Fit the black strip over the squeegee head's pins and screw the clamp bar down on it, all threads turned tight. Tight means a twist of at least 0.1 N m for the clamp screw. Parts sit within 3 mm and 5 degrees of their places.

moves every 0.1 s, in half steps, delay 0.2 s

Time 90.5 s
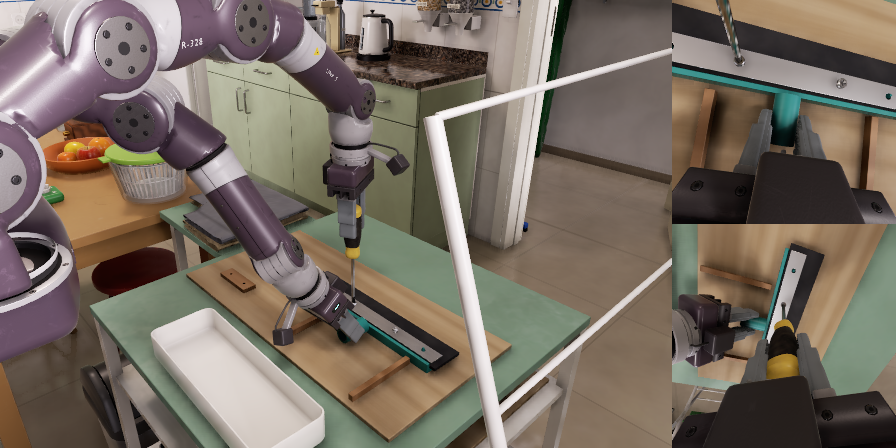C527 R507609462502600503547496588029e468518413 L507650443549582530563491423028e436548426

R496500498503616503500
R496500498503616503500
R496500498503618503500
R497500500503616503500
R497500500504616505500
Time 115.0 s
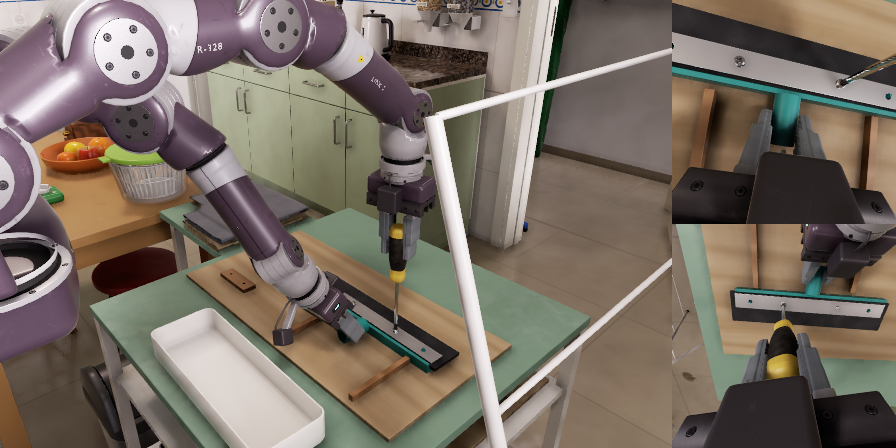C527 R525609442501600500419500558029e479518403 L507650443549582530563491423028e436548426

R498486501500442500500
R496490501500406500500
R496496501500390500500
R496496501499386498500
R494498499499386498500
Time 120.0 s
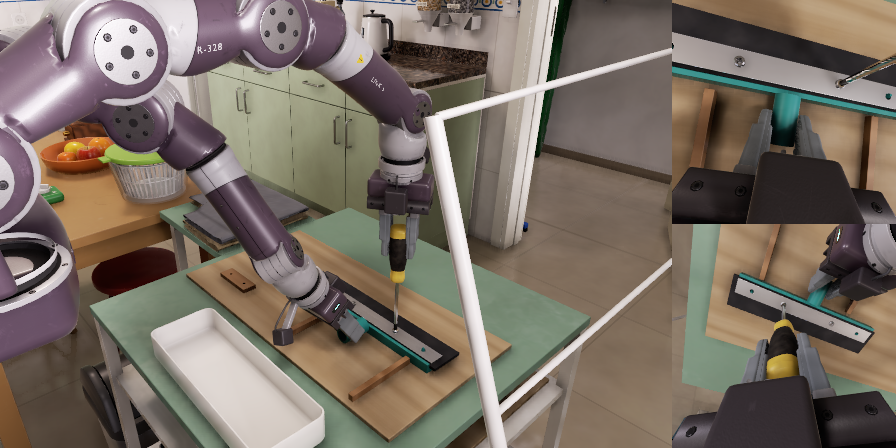C527 R525609442501600500408501540029e478518403 L507650443549582530563491423028e436548426

R497500500500504500500
R497500500
hold
R497494500500492500500
R497486500500476500500
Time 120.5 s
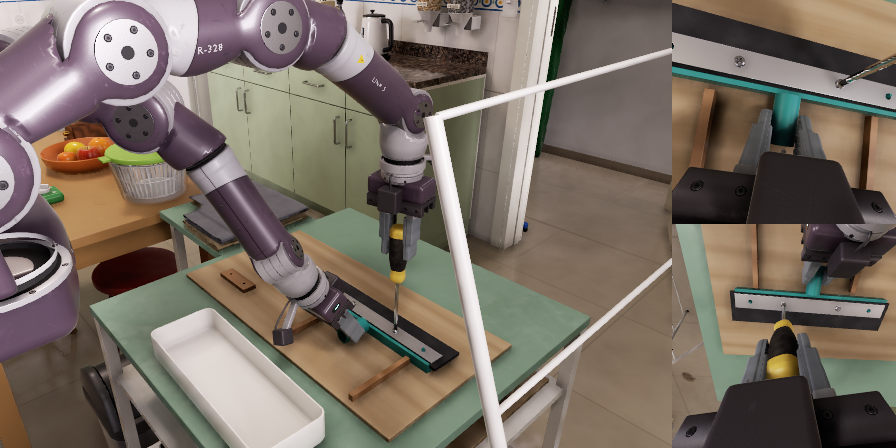C527 R526609442500600500419500558029e479518403 L507650443549582530563491423028e436548426

R496486501500440500500
R496490501500406500500
R496496501499388498500
R497496500499386498500
R496496501500386500500
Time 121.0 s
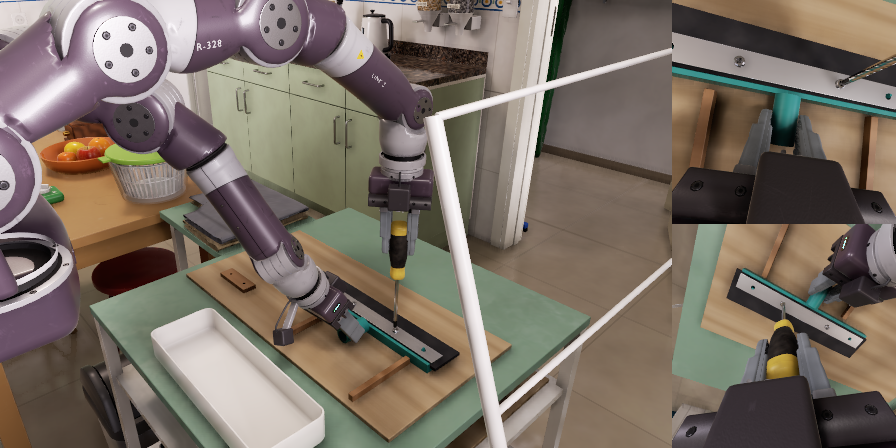C527 R525608442501600500400501510029e478517403 L507650443549582530563491423028e436547426

R496496501500386500500
R496498498500386500500
R496498498500384500500
R496498498499386498500
R496496498499386498500
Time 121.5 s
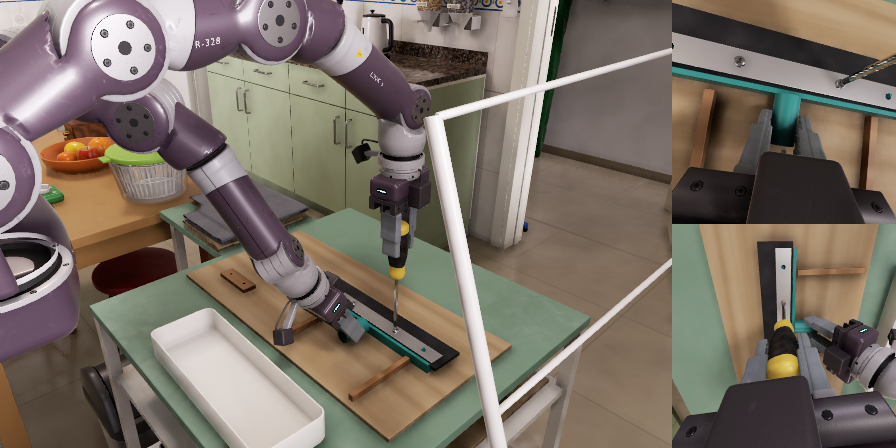C527 R525608442501600501444501417029e478516403 L507650443549582530563491423028e436547426

R496496498499386498500
R497496500498384501500
R497498500498386501500
R499498498499384498500
R497498497500384497500
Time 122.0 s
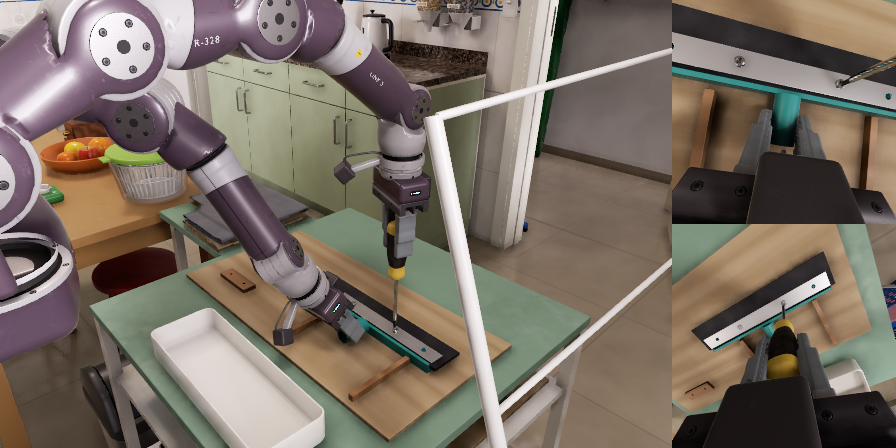C527 R525608442501600501545501411029e478516403 L507650443549582530563491423028e436548426

R496496498499386498500
R497496500499386498500
R498498501500386500500
R500498500500386500500
R499496498499384498500
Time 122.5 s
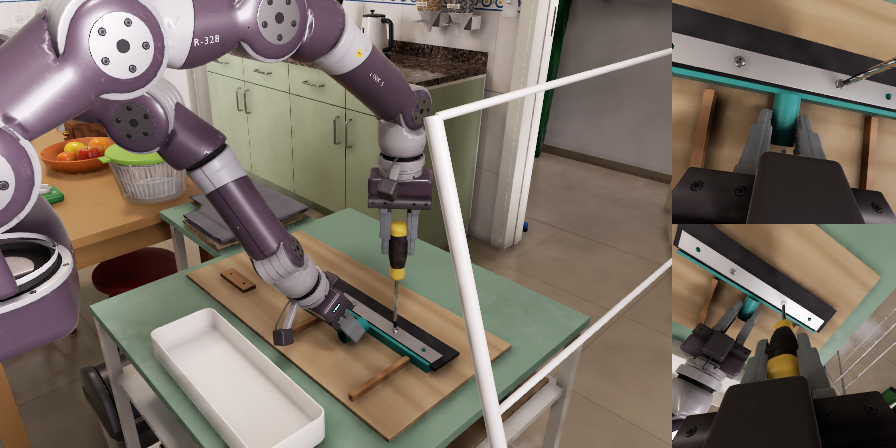C527 R525608441501600501600499497029e478515402 L507650443549582530563491423028e436548426

R497496500499386498500
R497498500499394498500
R498502501500432500500
R497506500500474500500
R497506500
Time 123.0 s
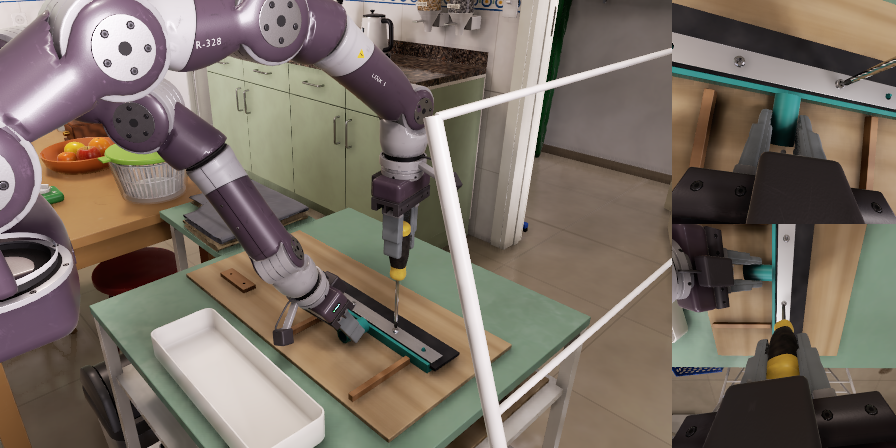C527 R526608441500600501556499583029e478516403 L507650443549582530563491423028e436547426

R497506500502508499500
R496502498500548500500
R496500498500592500500
R494500499500614500500
R494500499500616500500
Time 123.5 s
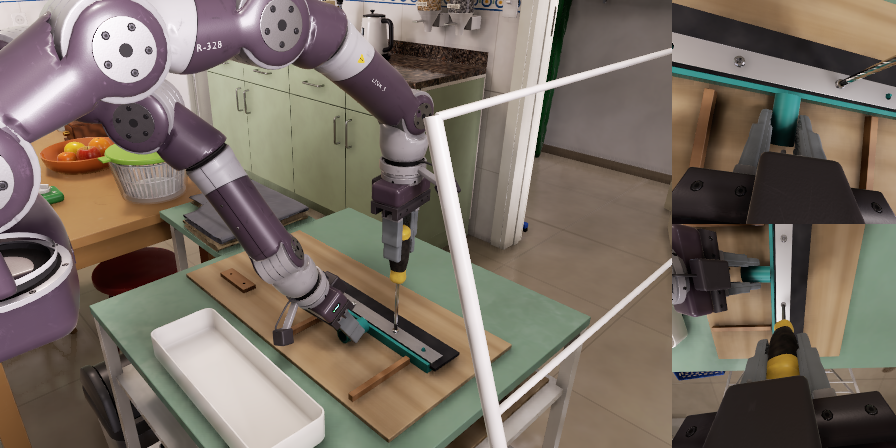C527 R526609441501600502570498571029e479517403 L507650443549582530563491423028e436548426

R496500498500616500500
R497500500501618502500
R497500500501616502500
R496500501501616502500
R496500501500618500500
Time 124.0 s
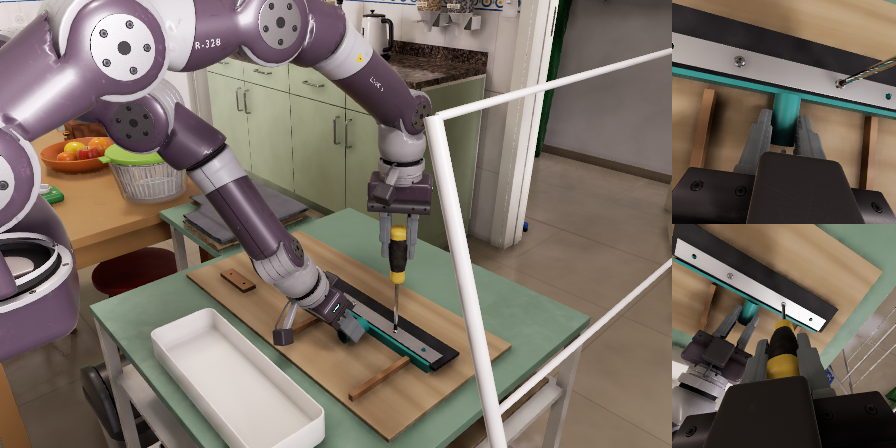C527 R525609441501600502596499471029e478516403 L507650443549582530563491423028e436548426

R496500501500616500500
R496500501501616502500
R496500501501616502500
R496500501501616502500
R496500501501618502500
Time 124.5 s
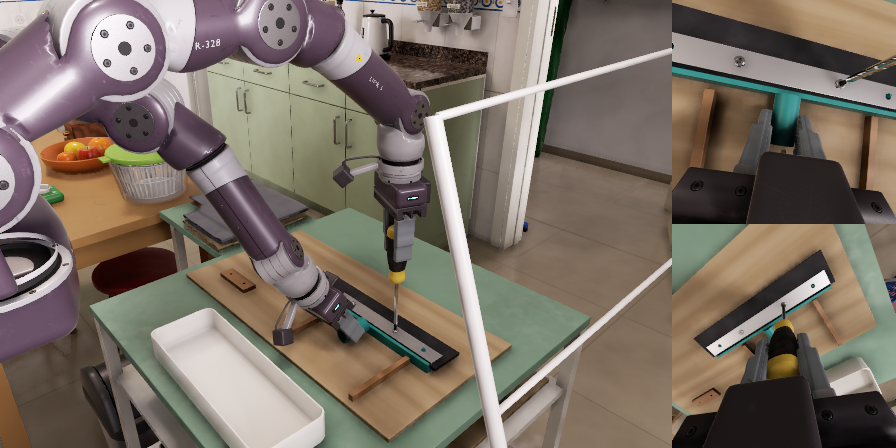C527 R525609442502600501519501402029e478517403 L507650443549582530563491423028e436548426

R497500500501616502500
R498500501501616502500
R498500501501616502500
R498500501500618500500
R497500500502616499500
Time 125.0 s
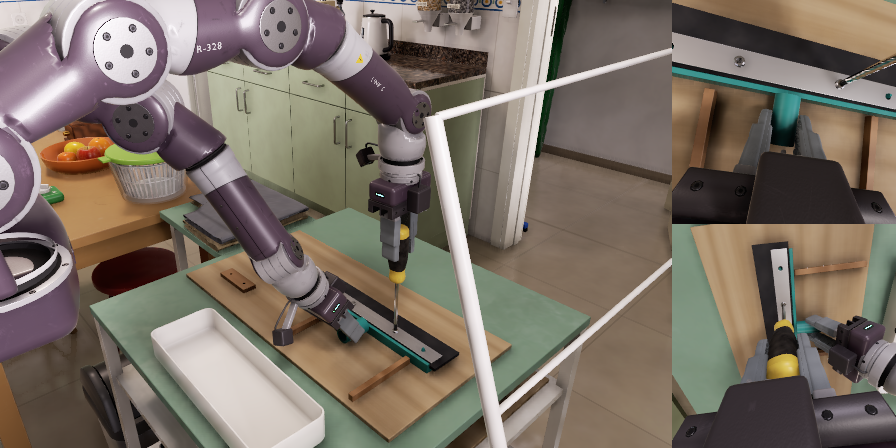C527 R525609442501600500422501438029e478518403 L507650443549582530563491423028e436548426

R497500500502616499500
R497500500502616499500
R498500501500608500500
R498500501500568500500
R497500500500526500500
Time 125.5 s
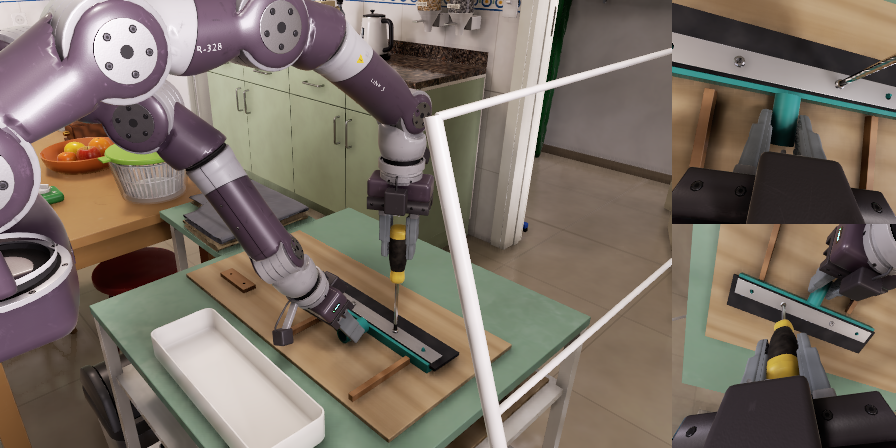C527 R525609442501600500408501540029e478518403 L507650443549582530563490423028e436548426

R497500500
hold
R497500500500496500500
R497494500500490500500
R497486500500478500500
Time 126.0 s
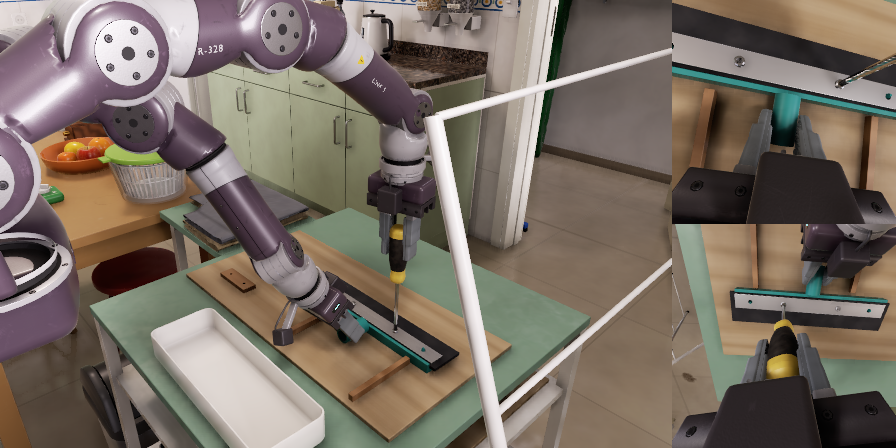C527 R526609442500600500419500558029e479518403 L507650443549582530563490423028e436548426

R497486500500446500500
R496490501500412500500
R496496501500398500500
R496496501500396500500
R497496500500396500500
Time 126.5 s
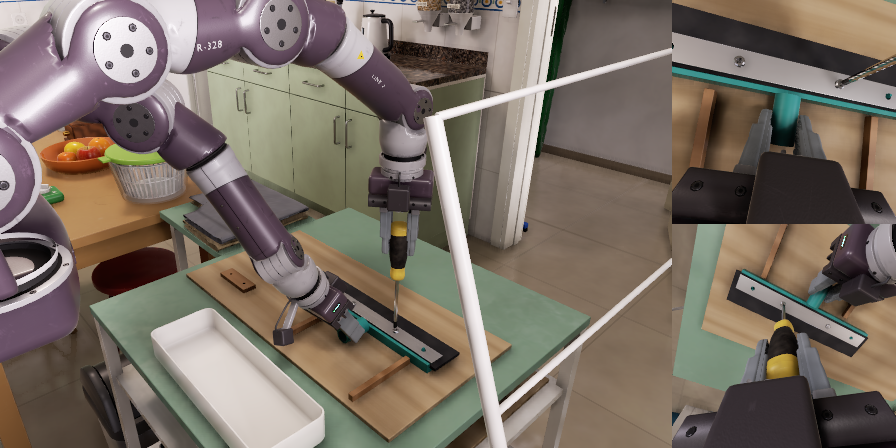C527 R525608442500600500401500512029e478517403 L507650443549582530563490423028e436547426

R497496500500396500500
R497498500500396500500
R494498499499396498500
R494496499499394498500
R496496498500394500500
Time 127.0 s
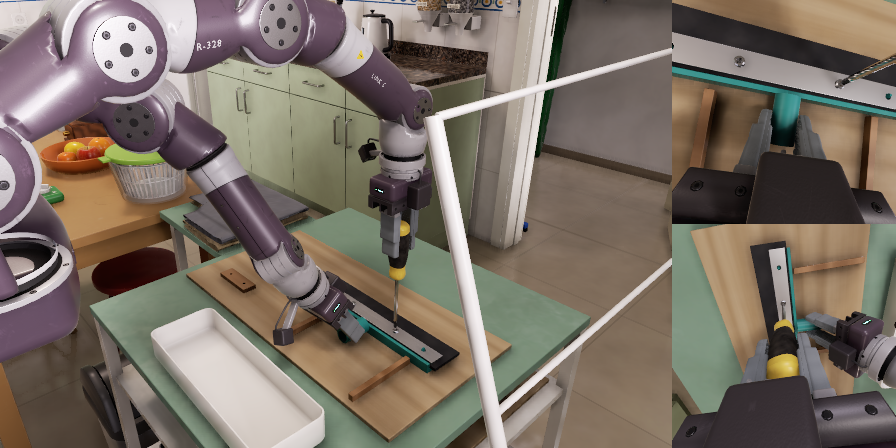C527 R525608442501600500434501425029e478517403 L507650443549582530563490423028e436547426

R496498498500394500500
R496498498500396500500
R497498500499396498500
R499496498499396498500
R497496500500394500500
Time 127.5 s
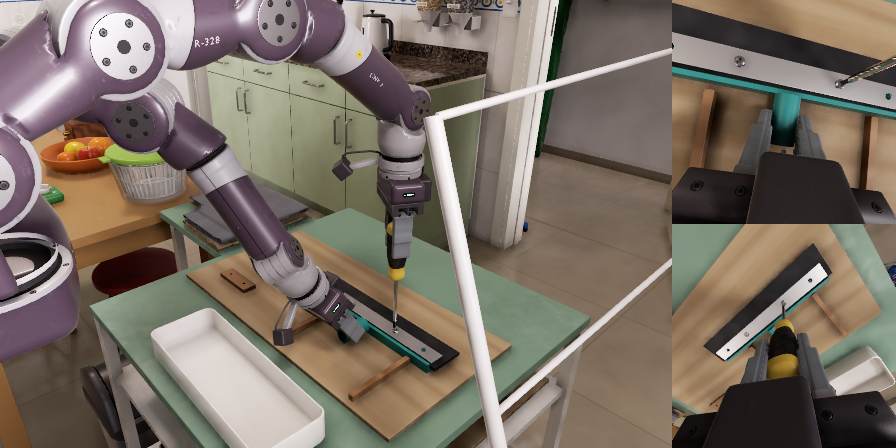C527 R525608442501600501525501403029e478516403 L507650443549582530563491423028e436547426

R497498500500402500500
R497502500499438498500
R496504498
R496506498500496500500
R497506500500506500500
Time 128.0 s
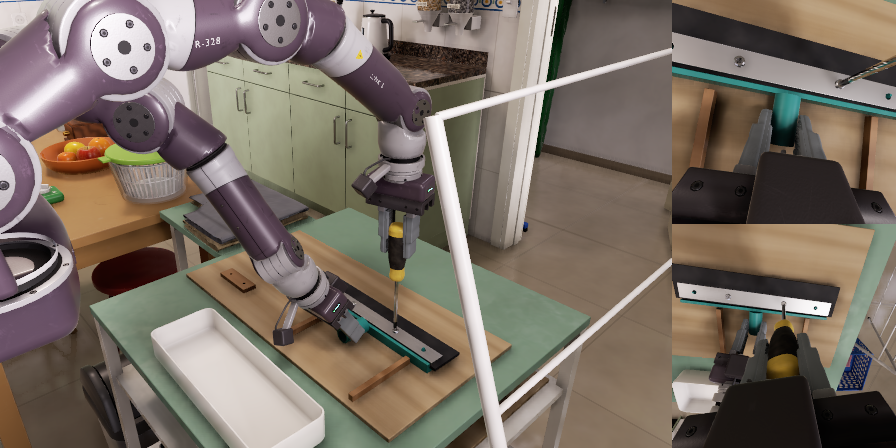C527 R525608442501600501585500448029e478516403 L507650443549582530563491423028e436547426

R497504500500544500500
R496502501500582500500
R496502501501600502500
R496502501501606502500
R496502501501606502500
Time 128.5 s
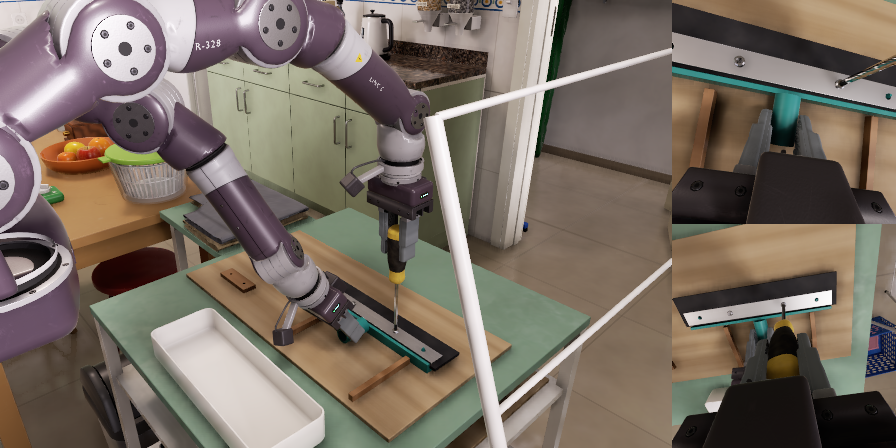C527 R525609442502600501558500419029e478517403 L507650443549582530563491423028e436548426

R496500501501606502500
R496500501501606502500
R496500501501606502500
R497500500501606502500
R497500500501606502500
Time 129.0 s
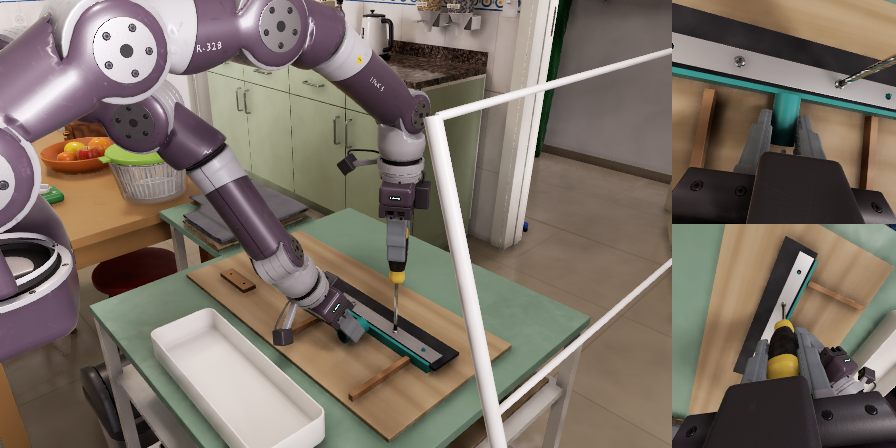C527 R525609442501600500464501407029e478517403 L507650443549582530563491423028e436548426

R497500500502608499500
R497500500502602499500
R498500501501566502500
R498500501501528502500
hold
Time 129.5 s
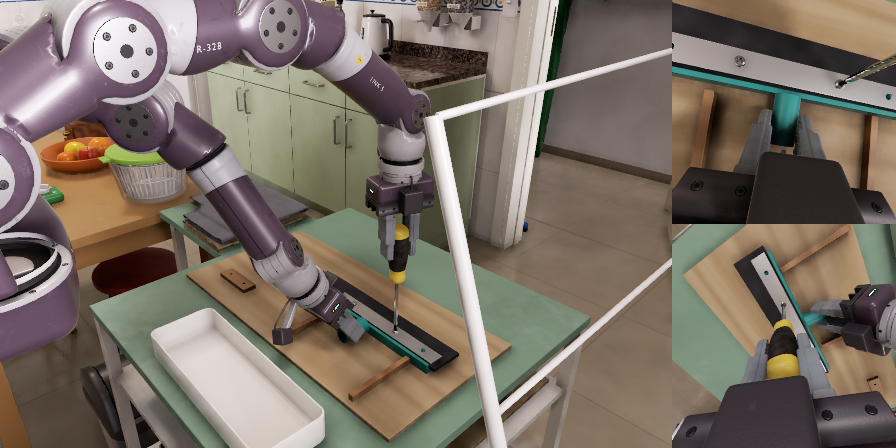C527 R525609442501600500405501470029e478518403 L507650443549582530562491422028e436548426

hold
R496500501502494499500
R496498501502486499500
R497492500503488500500
R496484501501490502500
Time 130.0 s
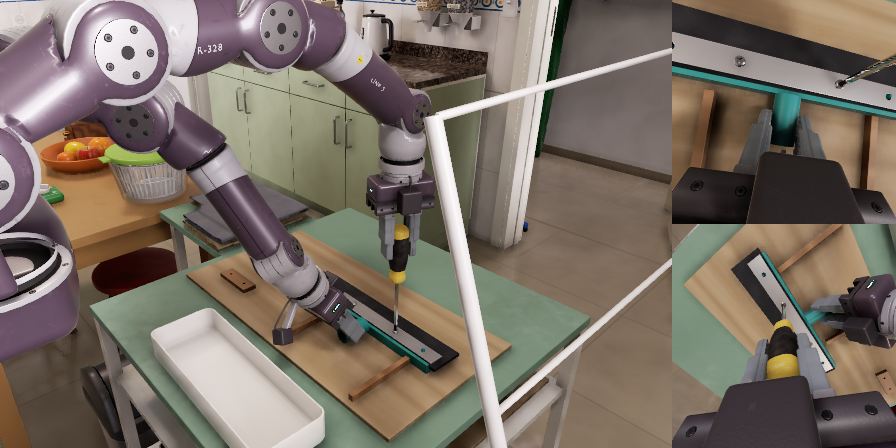C527 R525609442501600500404501471029e478518404 L507650443549582530563491423028e436547426

R489474509500476500500
R480470517500458497500
R466476528500446497500
R458486540502442499500
R452494548502440499500
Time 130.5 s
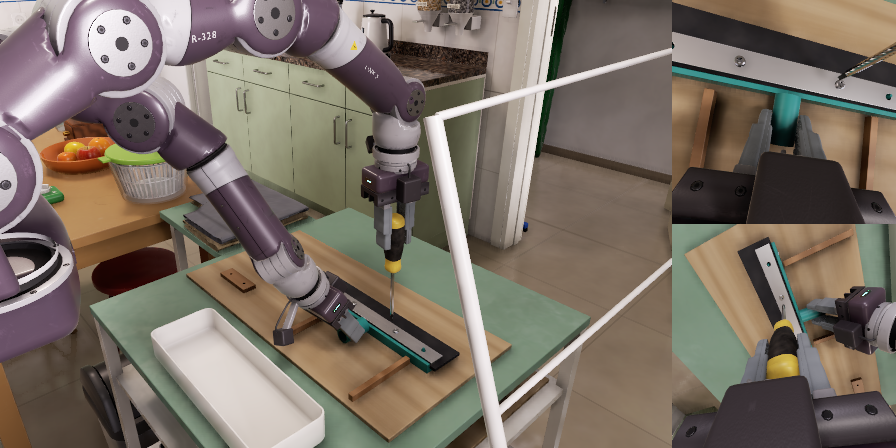C527 R523605444502600501415502448029e477514404 L507650443549582530563491423028e436547426

R450496552500438497500
R452496548500438497500
R455498543502440499500
R464498532502444499500
R477498522500450497500
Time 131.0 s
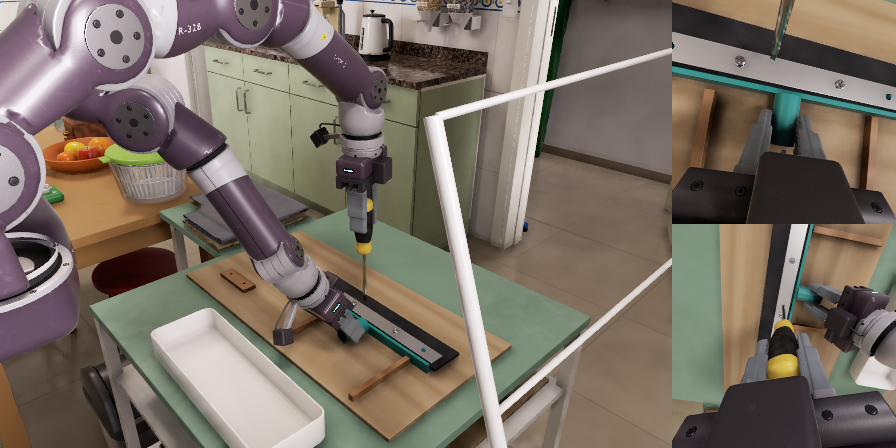C527 R511604458503600503457504410029e470513410 L507650443549582530563491423028e436547426

R488496510500470497500
hold
hold
hold
R497510500498492501500
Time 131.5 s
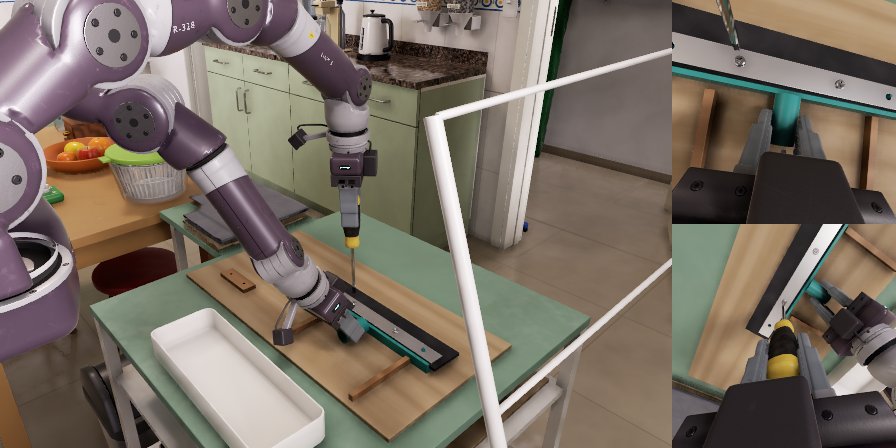C527 R507604462504600504485505401029e466513412 L507650443549582530563491423028e436547426

R496518501498482501500
R497520503498482501500
R497516503500488500500
R497514500
R496510498500504500500
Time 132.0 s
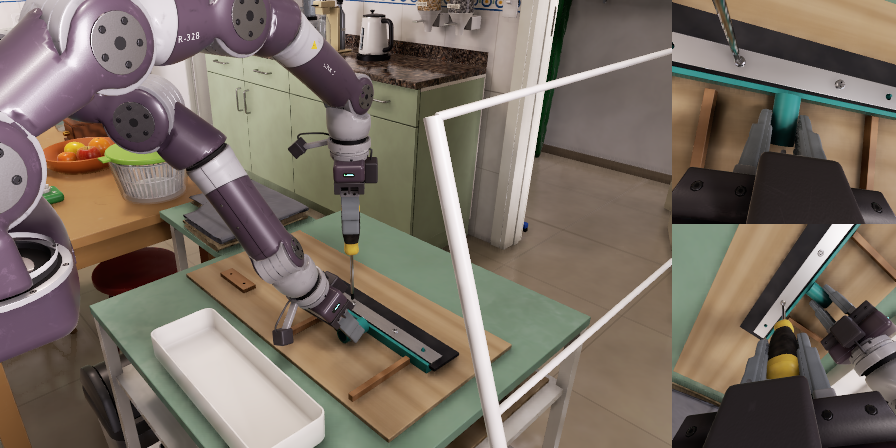C527 R507608462502600503495503400029e467516413 L507650443549582530563491423028e436547426

R497504500500530500500
R496500501500554503500
R497500500501542502500
R496500498501520502500
hold
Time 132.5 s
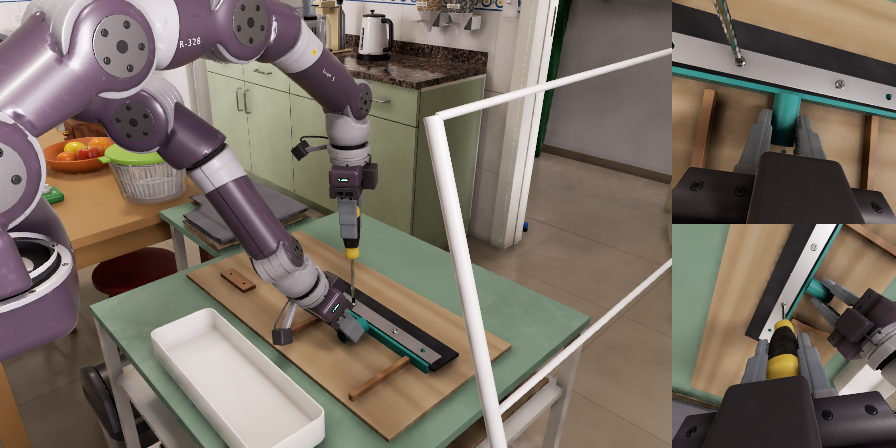C527 R507609462503600503474503404029e467518414 L507650443549582530563491423028e436547426

hold
R497500500500494503500
R496498498500484503500
R496492498
R497484497500494500500
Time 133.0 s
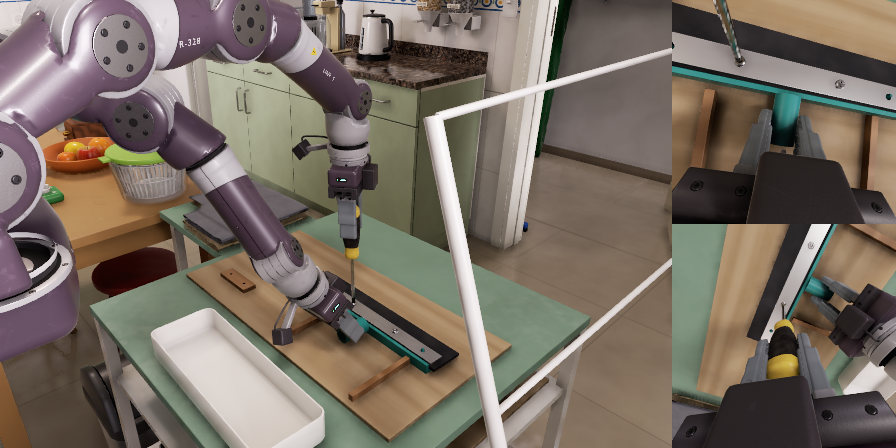C527 R507609462503600503474503403029e467518414 L507650443549582530563491423028e436547426

R504472489500488500500
R516466476498476501500
R534472453497456500500
R551484434497438500500
R560488422497430500500
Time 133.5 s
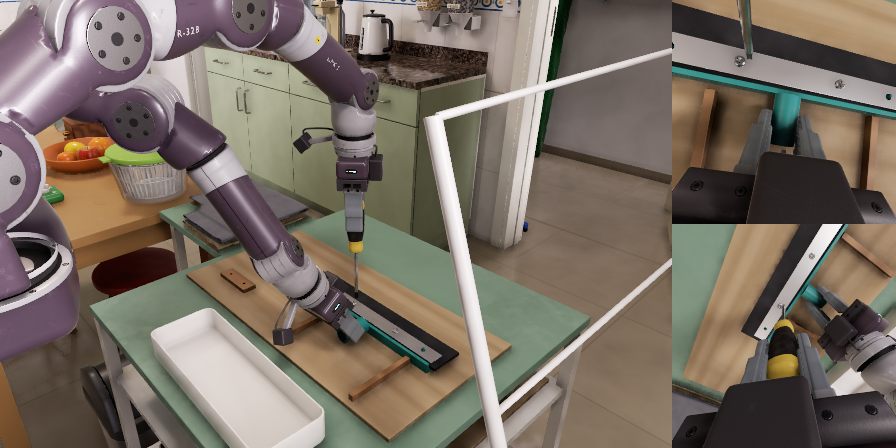C527 R510604458502600503491503400029e468514412 L507650443549582530563491423028e437547426

R561490417497426500500
R557490419497422500500
R544490422497420500500 L500498503
R511486429496416498500 L507498518
R477486435496414498500 L513498534500498500500
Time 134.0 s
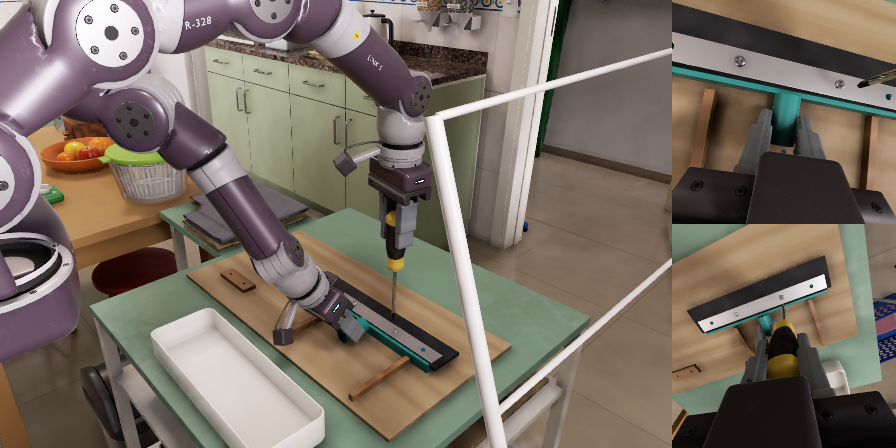C527 R525602437500600502556502417029e477510400 L507650443549582530563491423028e436547426

R455486443497416500500 L516498544500496500500
R451486450498422501500 L518498547502496499500
R457488461498436501500 L518498547502496499500
R468490472498454501500 L521498547502496499500
R483494486498474501500 L524498548502496499500
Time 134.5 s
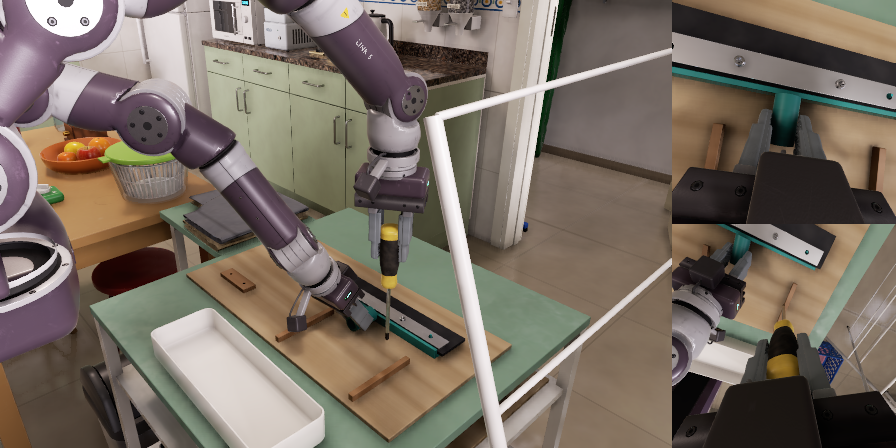C527 R519599421501600501597500478029e474499391 L512650453547583531565491425028e438550431

R492496496 L523498546502496499500
L520498543
L517498536500498497500
L508498522
R497498500
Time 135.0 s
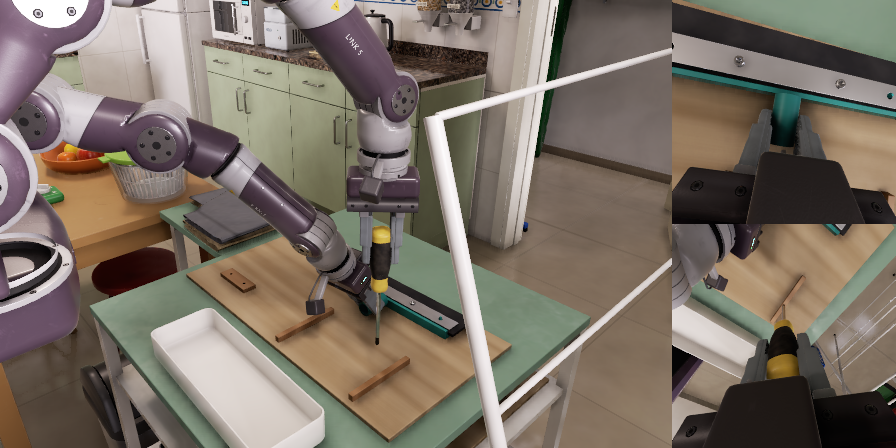C527 R516598419500600500600500494029e472495389 L518650464546583532567492426028e437559437

hold
hold
L498498501502500499526
hold
hold
hold
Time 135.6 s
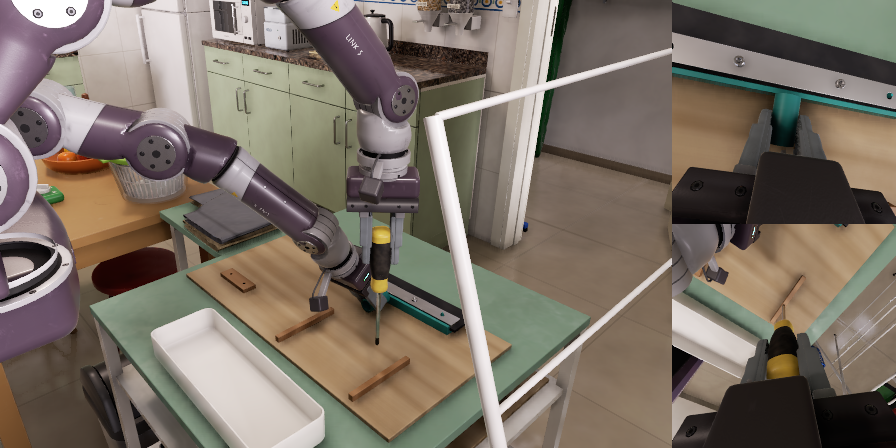C527 R516599419500600500600500494029e472496389 L518650466546583533568491427029e436562438

L496494498
L486478493
L477460485500500497500
L472450476502502493500
L471450472505504491500
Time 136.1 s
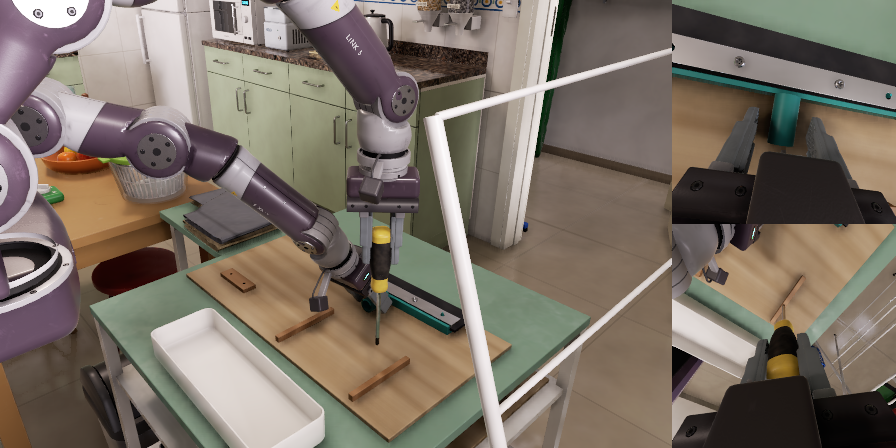C527 R516599419500600500600500494029e472496389 L518649466546582533568491427054e437559438

L472450469507508486500
L475454466509512480500e465466477
Re503502503 L481458461513516471500e450488474
L481456456516518466500
L483454449518522462500
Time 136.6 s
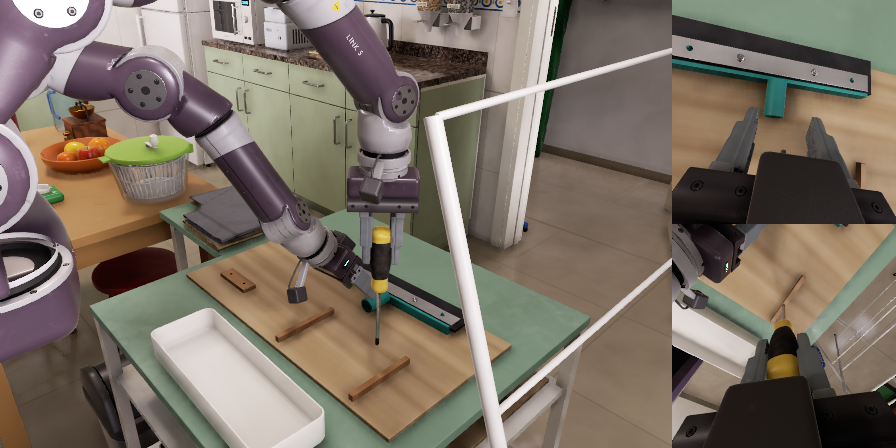C527 R516599419500600500600500494029e472495389 L512637458557575534562488422054e436539434

L485452448518524459500
L485450445517524457500
L482450444518524456500
L482450444519524458500
L479448444519524458500
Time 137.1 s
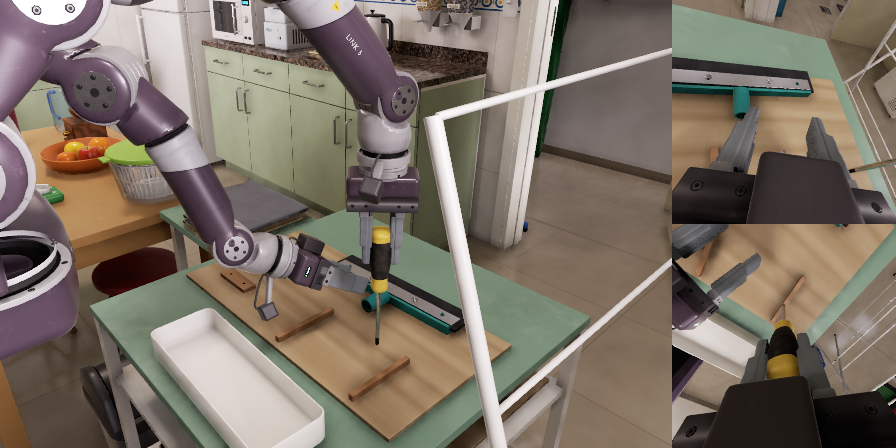C527 R516599419500600500600500494029e472496390 L508624445585545529540483410054e424539428

L479446444518524456500
L477448444520524455500
L475450442520524455500
L482452444519522458500
L500460450518520462500
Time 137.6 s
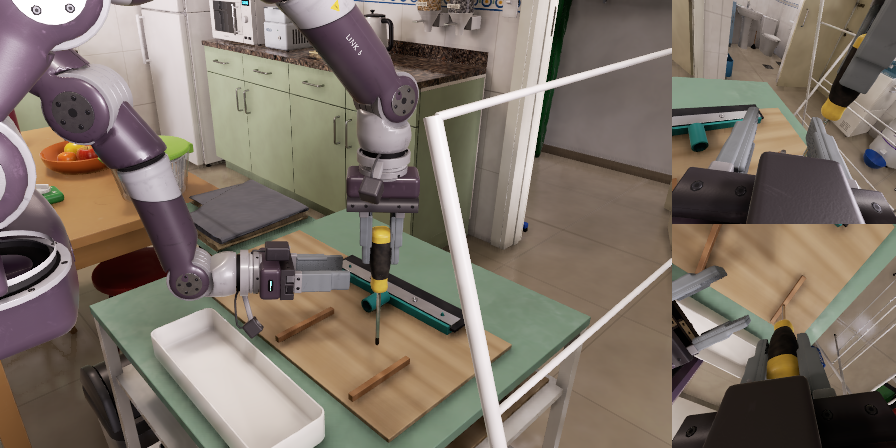C527 R516599419500600500600500494029e472496390 L503611430599505513513488402054e419545424

L518472462514516470500
L530492480507508484500
L529502494
hold
hold
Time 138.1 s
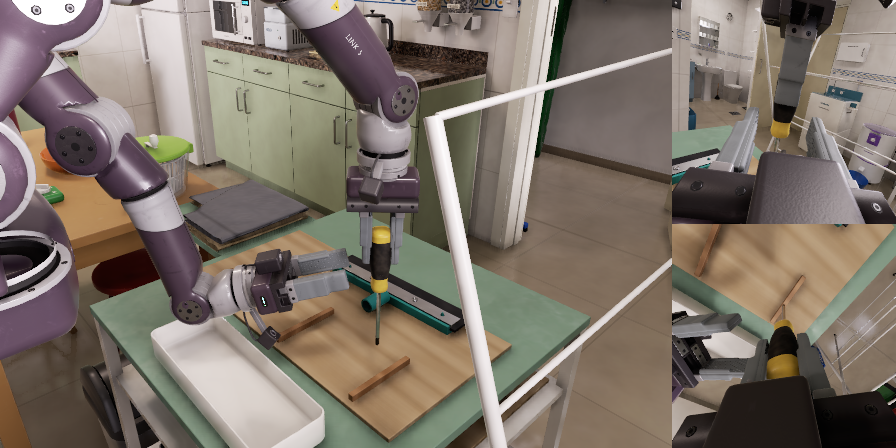C527 R516599419500600500600500494029e472496390 L505603419597476496496499400054e419555423

hold
L498498501
L501498502
L513502500
L527504498
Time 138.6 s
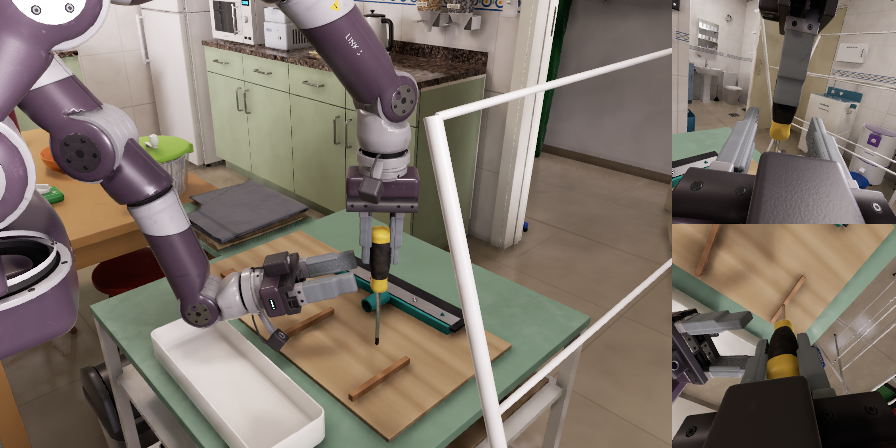C527 R516599419500600500600500494029e472495390 L507604418597476496496500400054e420556423

L534504497
L533500499
L528496500
L526492499
L513494500
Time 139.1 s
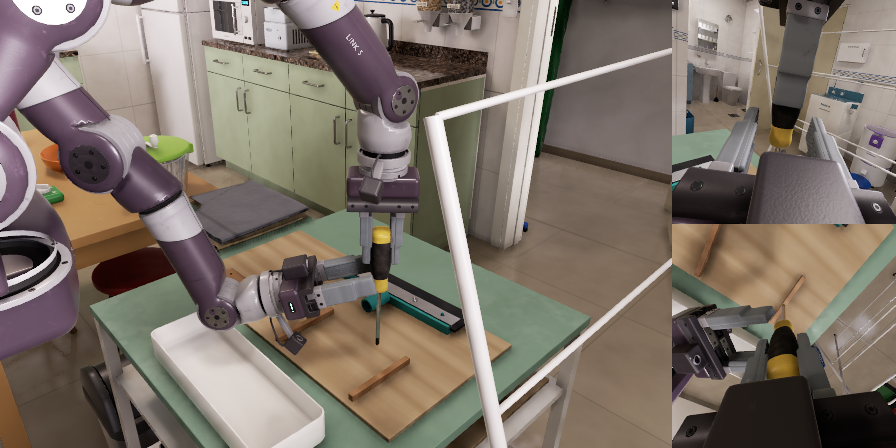C527 R516599419500600500600500494029e472495390 L515605418597475496496500400054e422560422

hold
L497496500
L497496500502500499500
hold
hold
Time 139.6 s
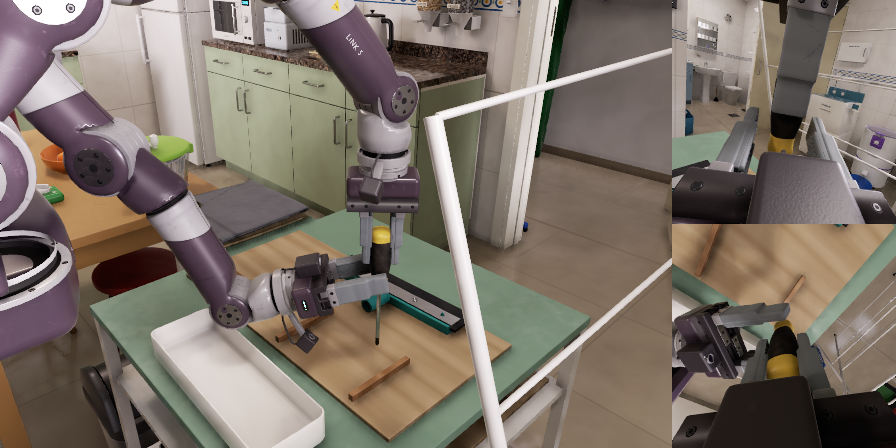C527 R516599419500600500600500494029e472495390 L518604418597476496496500400054e423561422

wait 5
L496498501500500500460
L496498501500500500460
L497496500500500500460
L498496501500500500490
L497496500500500500490
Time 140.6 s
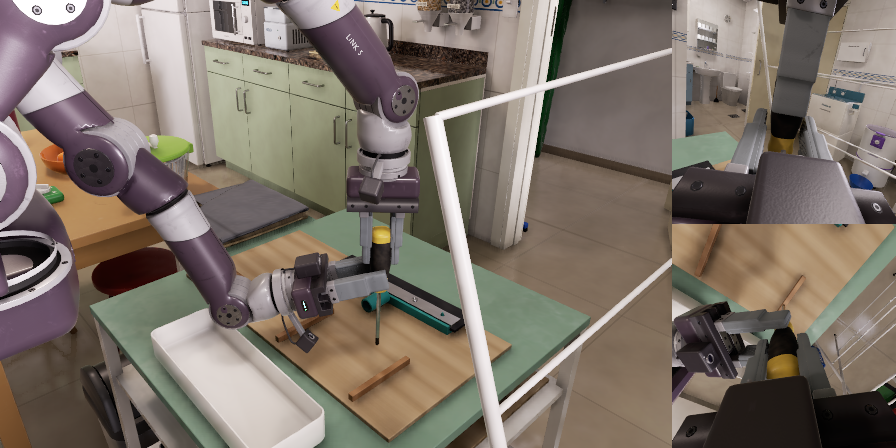C527 R516599419500600500600500494029e472495390 L518604418597475496496500400031e423561423

L497496500500500500490
hold
hold
hold
L498498501
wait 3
R496498498500500500529
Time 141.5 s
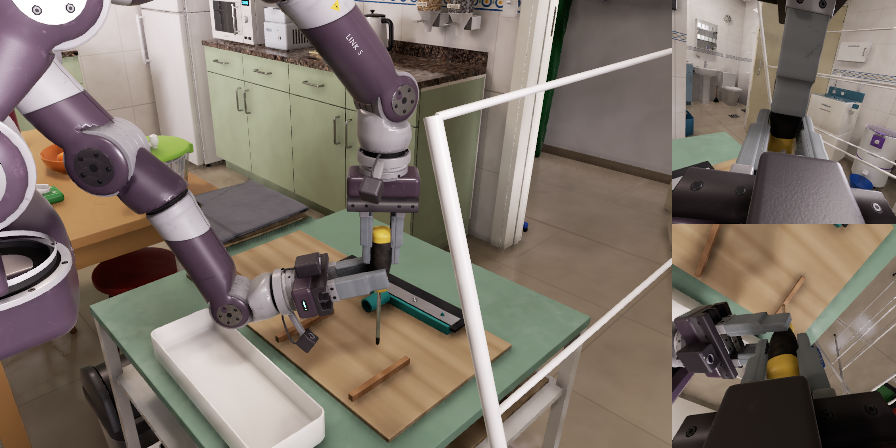C527 R516599419500600501600500493029e472495390 L518604418597475496496501400031e423561423

hold
hold
hold
R497488503
R498468501
R497446500
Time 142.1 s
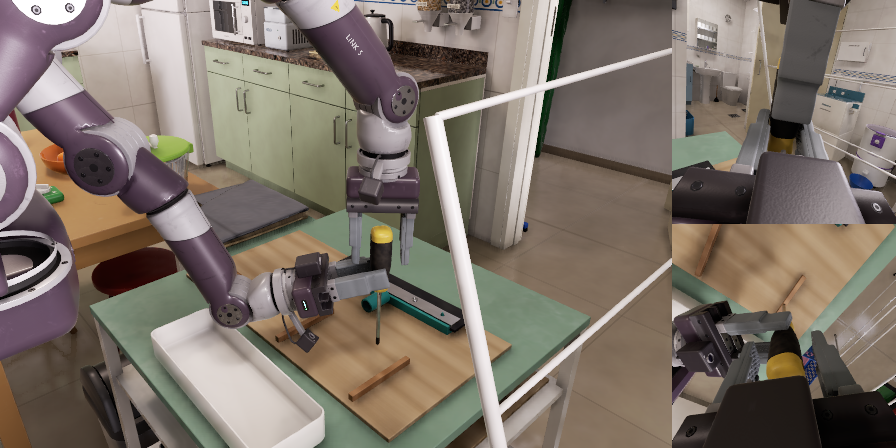C527 R516599418500600501600500493058e472495389 L518604418597476496496500400031e423561423

R497430500
R498432501 L493498511499498506500
R498452501 L487502537500494521500
R497474500 L480508566500488537500
L472514591500484552500
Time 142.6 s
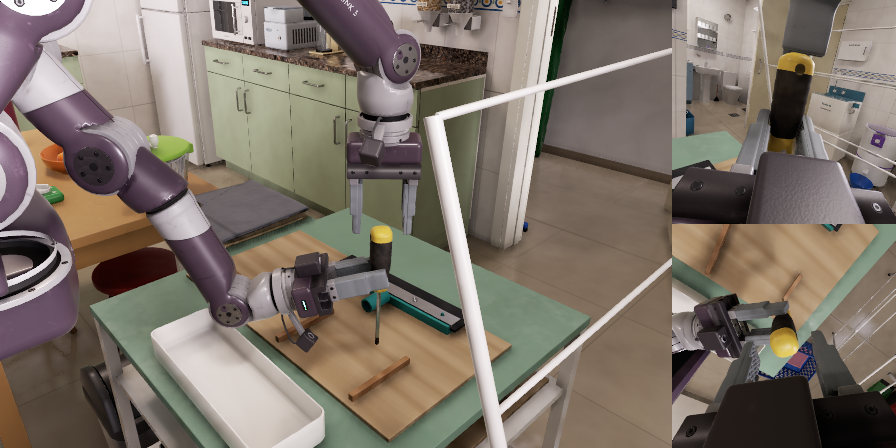C527 R516585419500600501600500494058e468488387 L518604419597477497496500400031e423560423

R496496501 L465516610497480562500
L458518618494478568500
L454518619491476570500
L449518620487474571500
L448520619484474571500
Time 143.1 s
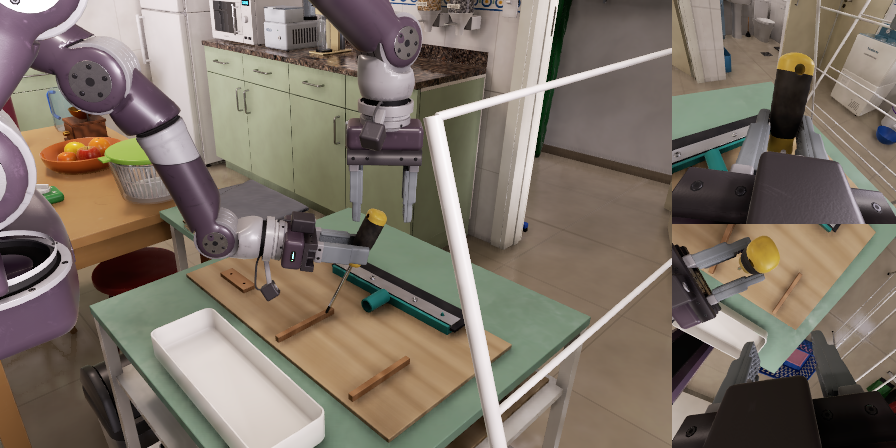C527 R516582419500600501600500494058e468487386 L511608443596525510511500401031e421533433

L447524617481476571500
L447532615480476569500
L448546609477478566500
L450556602477484556500
L451558601482494541500
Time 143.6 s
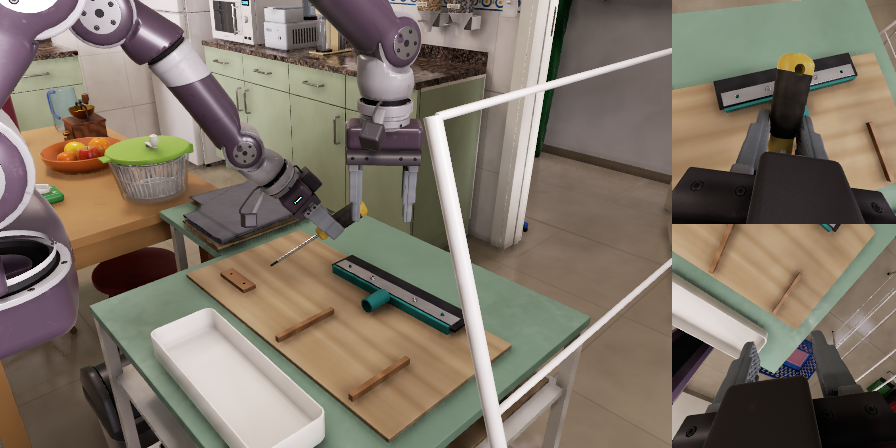C527 R516582419500600501600500494058e468487386 L498615475558579520532500405031e421517448

L457558598491504523500
L461558597498514510500
L466556594503520500500
L468556587503522497500
L475552567503518497500
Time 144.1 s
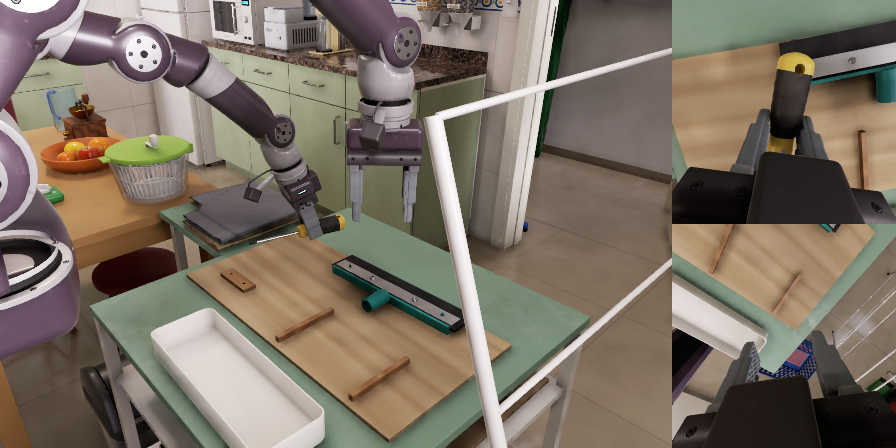C527 R516582419500600501600500494058e467487386 L487631502528596509534499406031e423535466

L485548538
L493536516
L497516503503502500500
hold
hold
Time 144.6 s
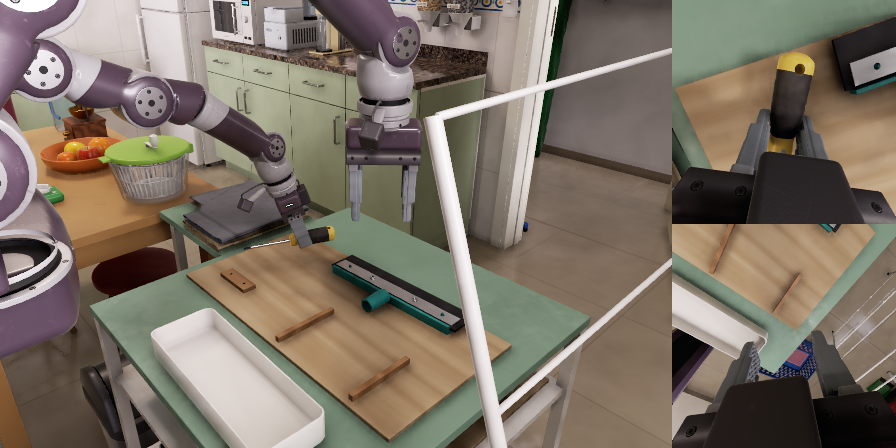C527 R516582419500600501600500494058e467487386 L483644517530595507522500403031e418555475

hold
hold
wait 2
L500496497
hold
hold
